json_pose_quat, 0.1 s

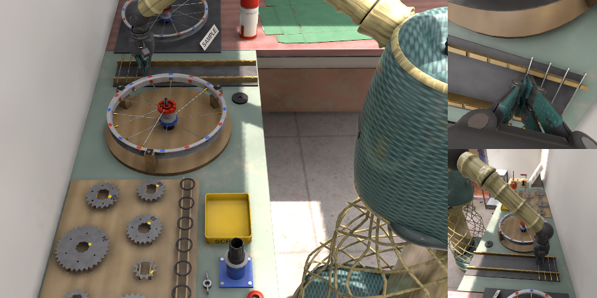R 914 -440 39, 1 0 -100, 98 18 1, 1. Base. Camera 375 949 1130, 12 -69 -72, -98 -18 0
{"arm": {"position": [0.914, -0.440, 0.039], "rotation": [0.004, 0.639, 0.769, 0.001], "gripper": 0.001}, "base": [0.000, 0.000, 0.000]}

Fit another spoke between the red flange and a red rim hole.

{"arm": {"position": [0.913, -0.441, 0.043], "gripper": 0.000}}
